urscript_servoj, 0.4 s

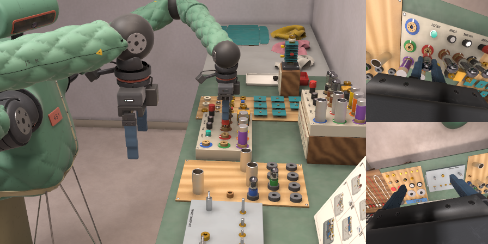R joints 15 118 5 116 124 -96 25, 507 -538 347, 0 0 -100, 0 100 0, 110. L joints 113 38 -106 113 -74 82 -111, 689 87 120, 0 0 -100, 4 100 0, 22. Torso joints 488. Base. Camera 676 -1408 793, -8 90 -42, 100 7 -3
servoj([0.2665, 2.0577, 0.0844, 2.0249, 2.1574, -1.6690, 0.4391]) # right
rq_move(0) # right
servoj([1.9686, 0.6583, -1.8550, 1.9658, -1.2990, 1.4250, -1.9338]) # left
rq_move(204) # left
set_torso([0.488])
set_base([0.000, 0.000, 0.0000])

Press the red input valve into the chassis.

servoj([0.2681, 2.0578, 0.0837, 2.0259, 2.1571, -1.6696, 0.4398]) # right
servoj([1.9442, 0.6634, -1.8658, 1.9780, -1.3304, 1.4068, -1.9258]) # left
rq_move(254) # left
set_base([0.000, 0.000, 0.0004])
